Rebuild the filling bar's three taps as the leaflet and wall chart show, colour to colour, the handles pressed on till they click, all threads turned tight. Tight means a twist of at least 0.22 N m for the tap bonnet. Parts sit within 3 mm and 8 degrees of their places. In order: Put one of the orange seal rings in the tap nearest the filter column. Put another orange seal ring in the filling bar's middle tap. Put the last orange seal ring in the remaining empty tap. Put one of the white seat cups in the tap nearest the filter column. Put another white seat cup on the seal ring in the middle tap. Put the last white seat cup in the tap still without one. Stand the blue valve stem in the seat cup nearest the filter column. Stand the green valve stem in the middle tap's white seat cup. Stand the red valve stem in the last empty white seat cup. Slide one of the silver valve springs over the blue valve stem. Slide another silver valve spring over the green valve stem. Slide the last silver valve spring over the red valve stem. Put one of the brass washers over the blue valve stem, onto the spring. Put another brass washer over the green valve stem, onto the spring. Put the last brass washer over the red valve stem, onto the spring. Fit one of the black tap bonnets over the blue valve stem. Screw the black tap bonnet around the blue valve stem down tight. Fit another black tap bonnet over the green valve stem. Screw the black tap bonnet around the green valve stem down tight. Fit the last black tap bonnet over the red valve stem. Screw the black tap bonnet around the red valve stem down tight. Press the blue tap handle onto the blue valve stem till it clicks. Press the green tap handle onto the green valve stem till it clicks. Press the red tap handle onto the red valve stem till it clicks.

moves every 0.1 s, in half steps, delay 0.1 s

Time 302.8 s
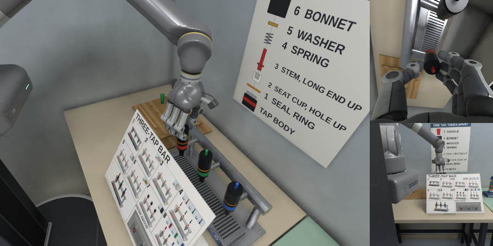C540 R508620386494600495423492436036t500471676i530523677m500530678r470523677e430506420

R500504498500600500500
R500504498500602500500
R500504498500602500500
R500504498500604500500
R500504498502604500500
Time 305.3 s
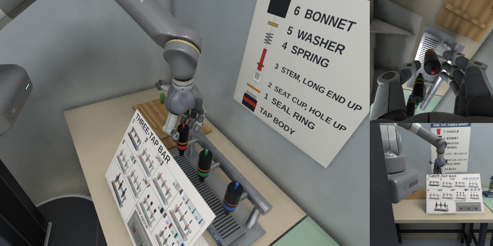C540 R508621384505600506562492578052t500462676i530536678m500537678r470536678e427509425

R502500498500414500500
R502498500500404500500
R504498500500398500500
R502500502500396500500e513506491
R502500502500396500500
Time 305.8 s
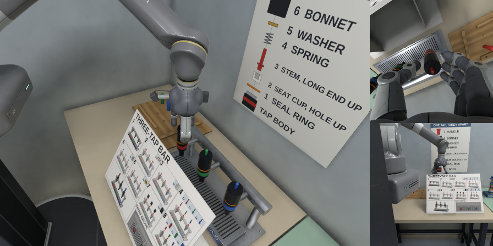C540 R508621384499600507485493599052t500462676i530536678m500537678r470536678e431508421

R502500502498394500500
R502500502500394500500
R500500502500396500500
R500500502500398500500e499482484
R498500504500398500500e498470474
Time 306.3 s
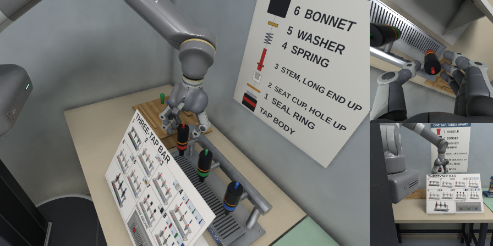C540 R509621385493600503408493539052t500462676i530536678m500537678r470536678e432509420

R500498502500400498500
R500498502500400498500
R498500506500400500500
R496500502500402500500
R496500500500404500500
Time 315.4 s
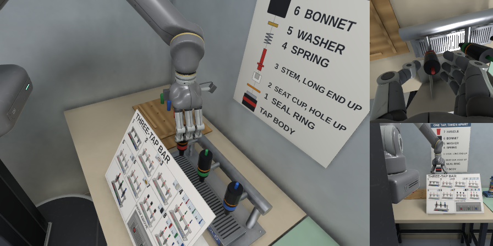C540 R508621385503600494538493408052t500461676i530536678m500537678r470536678e428493406

R500500498500408500500
R498498498500420500500
R498498498500454500500
hold
hold
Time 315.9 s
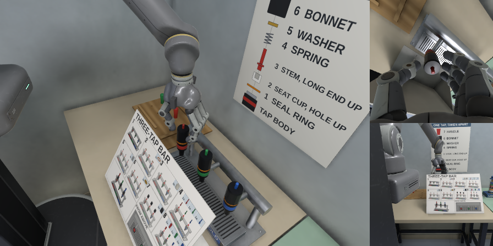C540 R507621385506600497591493459052t500461676i530536678m500537678r470536678e428489398

hold
Rt500505500i500495500m500495500r500495500
Rt500508500i500494500m500493500r500494500
Rt500504500i500498500m500498500r500498500
Rt500503500i500497500m500497500r500497500
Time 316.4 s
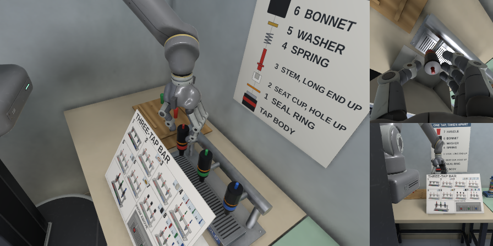C540 R507621385506600497591493459045t500464676i530533678m500533678r470533678e428489398

Rt500504500i500495500m500499500r500495500
Ri500495500m500499500
Rt500504500i500495500r500495500
Ri500499500m500497500r500499500
Rt500507498i500498499m500495499r500498499
Rt500511496i500496498m500492498r500496498
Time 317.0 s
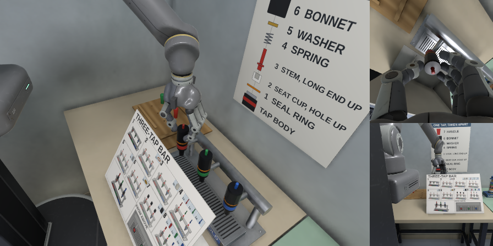C540 R507621385506600497591493459039t500470676i530526678m500532678r470526678e428489398

R500500500500506500500
R500500500500534500500t500511497i500495499m500490498r500495499
R502500502500566500500
R502500502500584500500m500489498e499524546
R504500500500594500500
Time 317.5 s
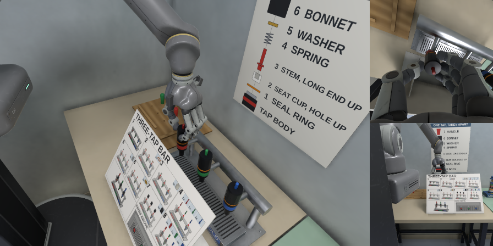C540 R507621386505600495572493431036t500472675i530521676m500532678r470521676e428490402

R504500500500598500500t500509498
R504500498500598500500t500507498i500501501m500490498r500501501
R504500498500596500500i500502501m500492499
R504500498500596500500t500506499r500502501
R502500498500598500500
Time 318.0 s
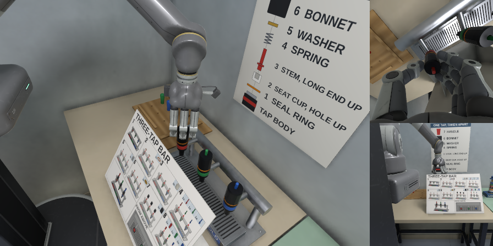C540 R508621386499600493486493401037t500472675i530521677m500532679r470521677e429498412

R502500496500598500500t500505499i500502500m500493498
R502502496500596500500t500504498m500494498r500502500
R502502496500598500500t500504498
R502500496500598500500t500504499i500501501
R500500496500598500500t500506499m500493499r500499500
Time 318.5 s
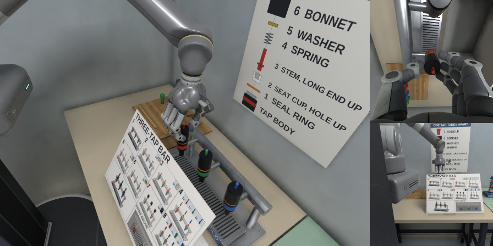C540 R509621385494600497412494454037t500471675i530523677m500531678r470523677e431503416

R500500496500600500500t500509498i500498500m500492499r500498500
R500500496500602500500m500492498
R498500496502602500500t500508498
R498500496502604500500t500506498
R496500496500606502500t500505499i500501500m500493499r500501500
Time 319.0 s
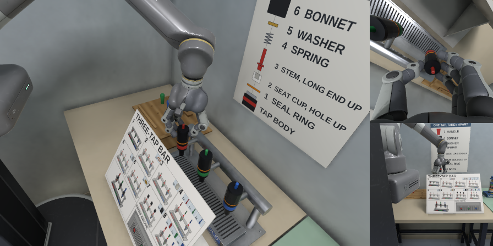C540 R509621385495600503412494548037t500472676i530522677m500531679r470522677e432506417

R496500498500608502500t500504499
R496500498500608500500
R494500498500604500500t500504499i500501500m500494498r500501500
R496500500500602500500t500503499
R496502500500602500500m500493498
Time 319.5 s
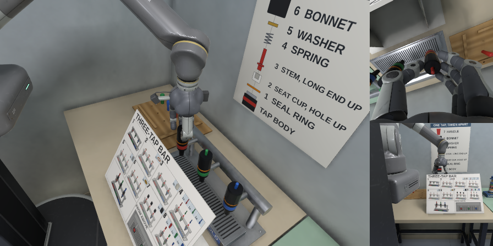C540 R508621384500600507496493600037t500471676i530523677m500532679r470523677e430506419

R496500500500602500500t500504499
R496500502500596500500t500505499
R496500502500588500500
R498500502500560500500t500502499m500497499
R500500500500524500500t500499500m500501500
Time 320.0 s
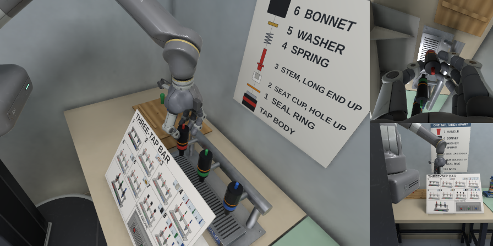C540 R507621384505600504575493565037t500472676i530524677m500532679r470523677e427507424

R500500500t500498500i500502500m500502500r500502500
Rt500497500i500504500m500503500r500504500
Rt500495500i500505500m500504500r500505500
Rt500492500i500510500m500507500r500511500
Rt500493500i500509501m500503500
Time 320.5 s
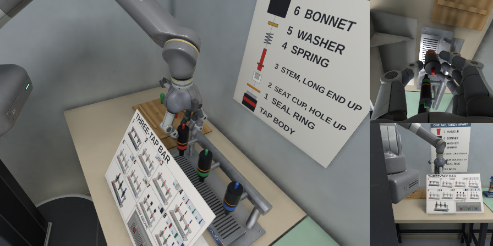C540 R507621385506600504579493561045t500467676i530528677m500536679r470527677e427507425

Rm500500499r500507501
hold
Ri500502500
R500500500500476500500m500499500r500501500e504502498
R502500500500444500500
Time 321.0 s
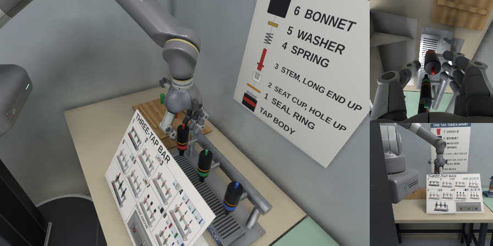C540 R507621385505600504577493564052t500462676i530536678m500537678r470536678e427507425

R502500498500420500500
R502500498500406502500e514486471
R502500498500398502500
R504498500502398500500
R502500500500396500500
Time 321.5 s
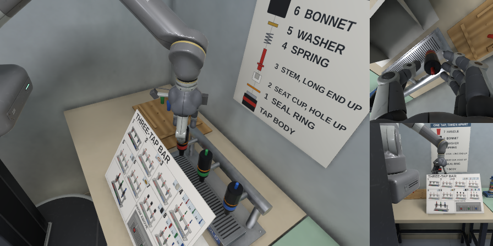C540 R508621384500600507503493600052t500462676i530536678m500537678r470536678e430505419

R502500500500394500500
R502500502500392500500
R504498502500392500500
R500500504500394500500
R500500502500396500500
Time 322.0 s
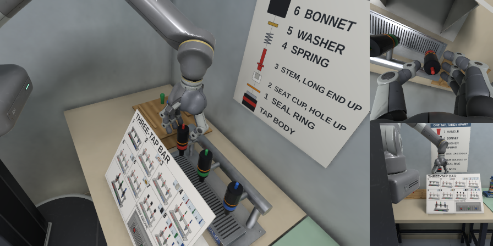C540 R509621385494600503416493553052t500462676i530537678m500537678r470536678e432505415

R500500502500398500500
R500500502500398500500
R500500504500398500500
R500498504500400500500e492490501
R498498502500402500500
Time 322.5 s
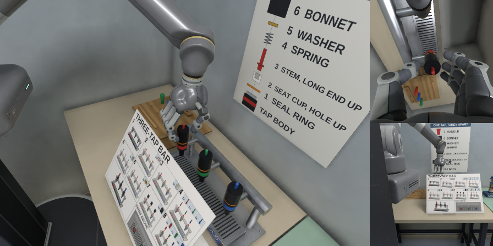C540 R509621385493600497410493458052t500462676i530537678m500537678r470536678e432503413

R496500502502404500500
R496500502502404500500
R498500500500402498500
R498500500500402498500
R496498500500402500500
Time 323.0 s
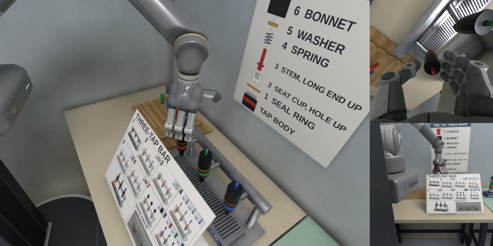C540 R508621386499600493482493402052t500462676i530537678m500537678r470536678e430498411

R498498498500402500500
R498500498500402500500
R498500498500404500500
R496500498500404500500
R498498498500408500500
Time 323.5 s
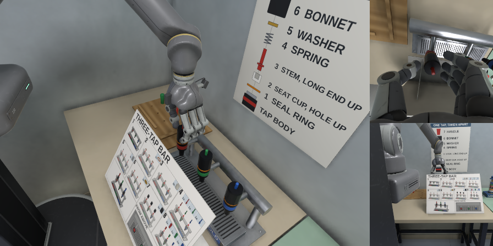C540 R508621386504600495569493428052t500462676i530537678m500537678r470537678e428491403

R498498498500426500500
R498500498500464500500
R500500500500492500500
hold
hold
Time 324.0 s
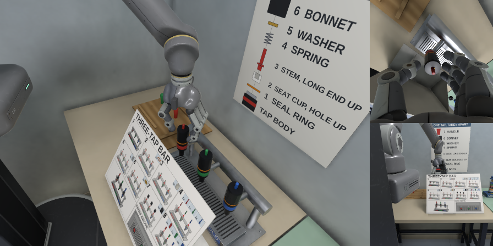C540 R507621385506600497593493464052t500462676i530537678m500537678r470537678e428488396

Rt500507500i500493500m500494500r500493500
Rt500512500i500488500m500488500r500488500
Rt500512500i500488500m500488500r500488500
Rt500505500i500497500m500499500r500497500
Rt500504498i500500499m500498499r500500499
Rt500512495i500497498m500493497r500497498
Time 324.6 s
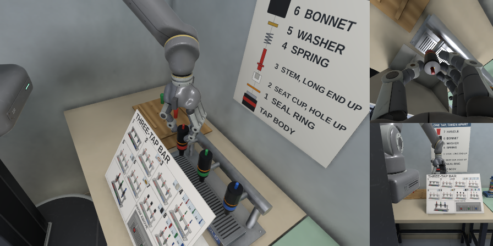C540 R507621385506600497593493464038t500470676i530526678m500531679r470526678e428488396

Rt500519492i500492497m500487496r500492497
hold
R502498500500512500500t500519493i500492498m500483496r500492498
R504498500500542500500m500482496
R504498500500570500500
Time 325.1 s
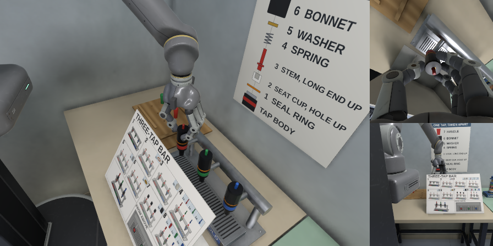C540 R507621385506600497590493456035t500474674i530518675m500532678r470518675e428488397

R504498500500586500500t500519494i500498500m500481496r500498500e499522546
R504498500500596500500r500498500
R504498498500598500500i500498500m500480495
R506500496500598500500t500519493m500479495r500498500
R504500496500600500500
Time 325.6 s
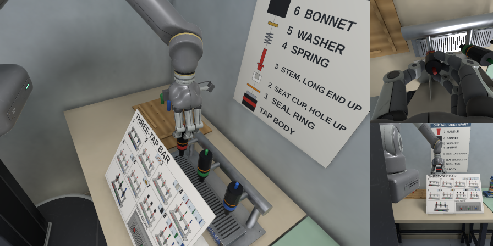C540 R508621386502600493526493404035t500475675i530515675m500533679r470514675e428494408

R504500496500600500500
R502500494500598500500
R502500494500598500500t500518494
R499500492500600500500
R499500492500602500500
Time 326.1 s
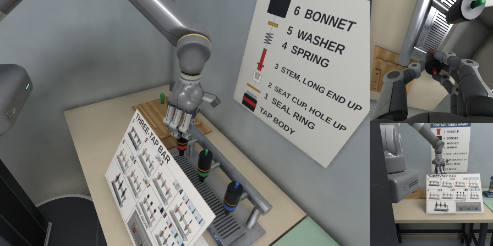C540 R509621386496600495436493423035t500475675i530514674m500532679r470513675e430501414

R497500492502602500500t500517494i500501501m500480495r500501501
R498500494502604500500
R496500494500604502500m500481495r500501500
R496500494500602502500t500516494r500501500
R494500496500604500500
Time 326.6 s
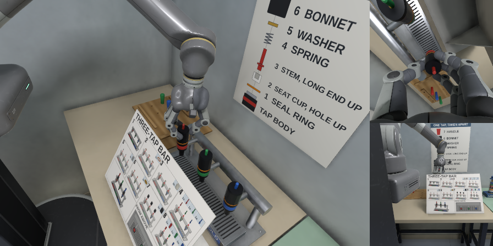C540 R509621385493600501401493511035t500474675i530515675m500532679r470514675e432505416

R494500496500606500500t500515495i500501500
R494500498500608500500
R494500498500608500500
R494500500500608500500
R494500500500606500500
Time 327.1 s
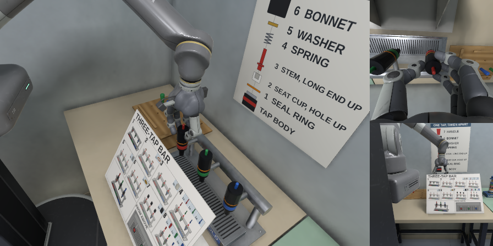C540 R509621384498600506457494590035t500474676i530516675m500532679r470515675e432506417

R494500502500604502500
R490500503500604502500
R494500504500604500500
R494500506500598500500
R498502504500584500500
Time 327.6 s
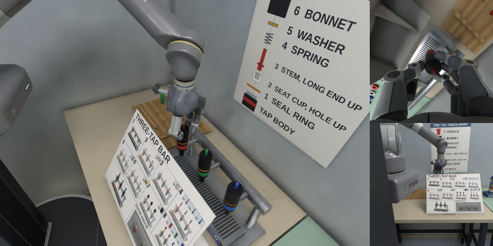C540 R508621384504600505552494585035t500474676i530516675m500532679r470515675e429506421

R498502504500552500500
R500500504
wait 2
Rt500508498m500490498
Rt500499500m500499500
Rt500498500i500502500m500501500r500502500
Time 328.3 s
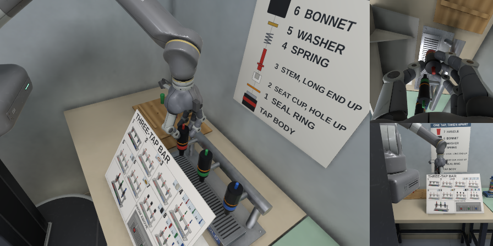C540 R507621384505600504575494566036t500474676i530516675m500533679r470515675e427507424

Rt500497500i500503500m500503500r500503500
Rt500497499i500505500m500504499r500505500
Rt500493499i500512501m500507499r500513501
Rt500489500i500516502m500506499r500517502
Rt500492500i500514502m500502500r500515502
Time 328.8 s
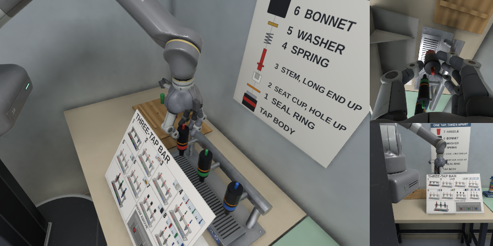C540 R508621385505600504575494566045t500469675i530521676m500537679r470521676e427507424

Rm500497500
Rt500499500i500504501
Rr500502501
Ri500502500
hold
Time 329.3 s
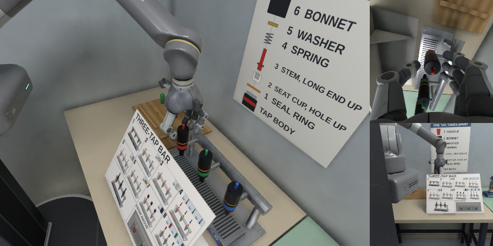C540 R508622385505600504575494565053t500461676i530536678m500537678r470536678e427507424

Ri500501500
hold
R500500500500484500500
R500500500500454500500
R502500498502428500500e509498487
R504500498502412500500
R502500498500404500500
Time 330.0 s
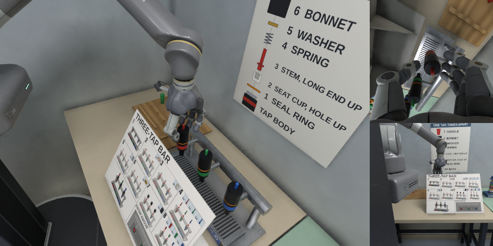C540 R508622384503600506551493586053t500461676i530537678m500537678r470536678e428507422

R502500500500400500500
R502500500500398500500
R504500500500396500500
R502500500500396500500
R502500502500398500500
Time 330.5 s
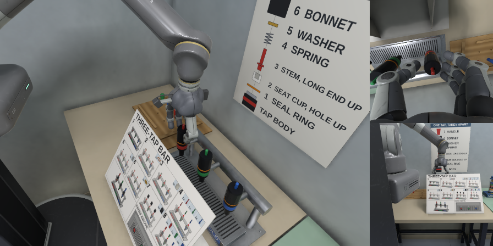C540 R508622384497600506457493590053t500461676i530537678m500537678r470536678e432506417

R502500502500404500500
R502498504500410500500
R500498502500432500500
R500500500500468498500
R500500500
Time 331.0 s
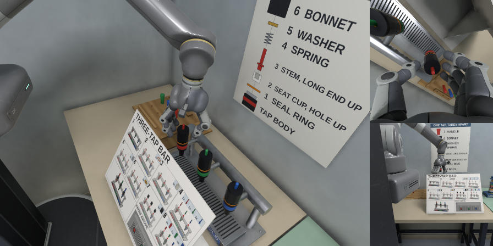C540 R509621385493600501404493526053t500461676i530537678m500537678r470536678e433505415

hold
hold
Rt500507500i500493500m500492500r500492500
Rt500512500i500488500m500487500r500488500
Ri500488500m500487500r500487500
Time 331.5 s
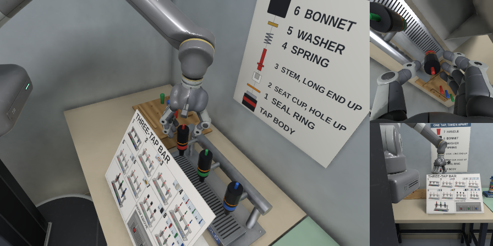C540 R509621385494600501403494523046t500464676i530534678m500533678r470533678e432505416

Rt500511500i500489500m500500499r500494500
Rt500499500i500495500m500501499r500494500
Rt500503499i500499499m500494498r500498499
Rt500511496i500497498m500487497r500494498
Rt500520493i500493497m500483496r500491496
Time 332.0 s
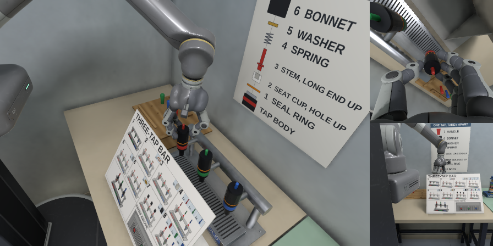C540 R509622385494600501403494523038t500470676i530522678m500531679r470521678e432505416

R500500500500512500500t500523491i500491497m500483495r500490496
R498500500500538502500t500522492m500482496r500493498
R496500498502564500500i500496499m500480495
R496498496500584500500
R492498495500594500500t500519493m500479494
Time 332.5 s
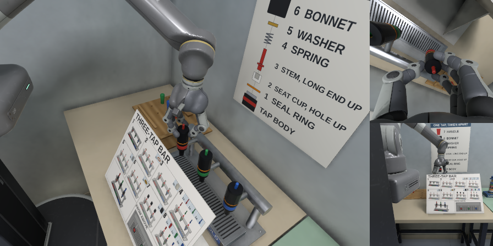C540 R509622385495600504417494555035t500474675i530512674m500532679r470511674e433505416

R492498499500596500500t500518493i500502501
R494500502500598500500t500516494m500479494r500501500
R490500501500598502500
R494500502500596500500t500515495m500480495
R492500503500596502500e487506521
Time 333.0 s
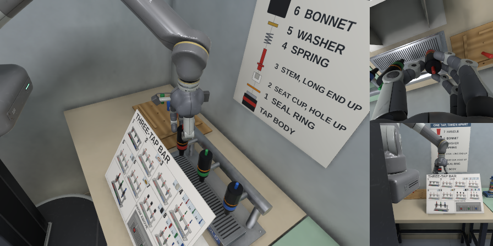C540 R508622384499600506491494599035t500474675i530513675m500532679r470512674e431506418

R494500504500594500500e487508521
R496500504500586500500
R498500504500566500500
R500500504502534500500
Rt500516495m500479494r500499500
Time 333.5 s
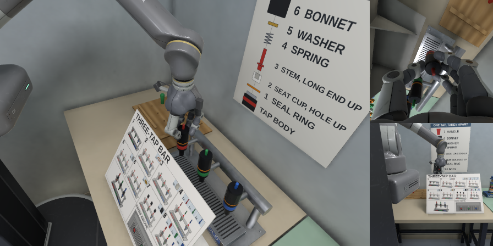C540 R507622384504600505559494580035t500474675i530514675m500532680r470513675e428507423

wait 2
Rt500509497m500488497r500500501
Rt500501500m500499500r500501500
Rt500499500i500501500m500501500r500502500
Rt500498500i500503500m500503500r500503500
Rt500497500i500505500m500504500r500504500
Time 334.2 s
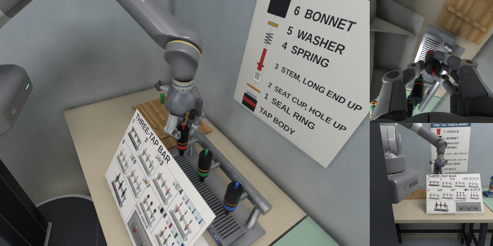C540 R507621384504600506561493579038t500472675i530514675m500534680r470513675e428507422

Rt500493500i500512501m500506499r500512501
Rt500488500i500517502m500505499r500518502
Rt500489500i500516503m500501499r500517503
Rt500495500i500511502m500498499r500512502
Ri500506501
